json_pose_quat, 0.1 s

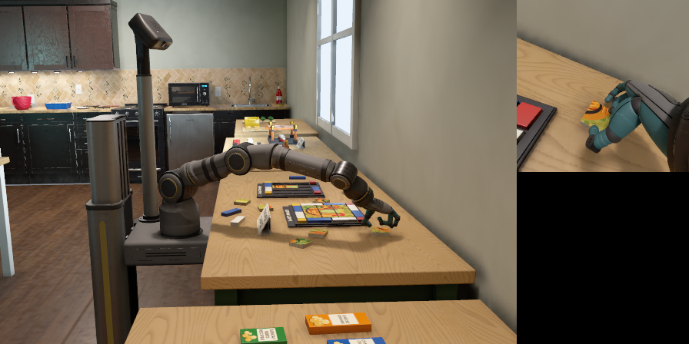R 669 -208 19, 9 36 -93, 97 -24 0, 33, tips 12 8 92, 13 71 93, 5 36 62. Base. Camera 256 -1680 476, 4 98 -19, 100 -4 -1
{"arm": {"position": [0.669, -0.208, 0.019], "rotation": [0.117, -0.772, -0.606, -0.151], "gripper": 0.033, "thumb": [0.012, 0.008, 0.092], "index": [0.013, 0.071, 0.093], "middle": [0.005, 0.036, 0.062]}, "base": [0.000, 0.000, 0.000]}

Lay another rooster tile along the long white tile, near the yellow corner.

{"arm": {"position": [0.669, -0.207, 0.014], "rotation": [0.118, -0.772, -0.606, -0.151], "gripper": 0.034, "index": [0.013, 0.070, 0.093], "middle": [0.005, 0.037, 0.062]}}
